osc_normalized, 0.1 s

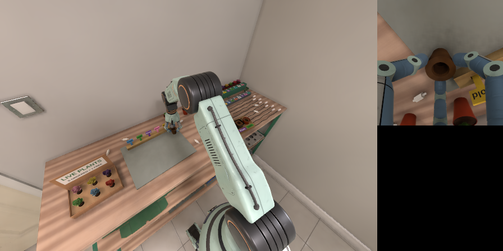R 577 -67 901, 0 0 -100, 86 51 0, 38, tips 0 -27 147, 24 14 147, -23 14 147. Base. Head -33 46. Camera 39 166 1535, 58 -38 -72, -55 -84 0

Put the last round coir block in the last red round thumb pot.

[0.000, 0.000, 0.050, 0.000, 0.000, 0.000, 0.68, 0.000, 0.000, 0.000, 0.000, 0.000, 0.000, 0.000, 0.000, 0.000, 0.000, 0.000, 0.000, 0.000, 0.000]
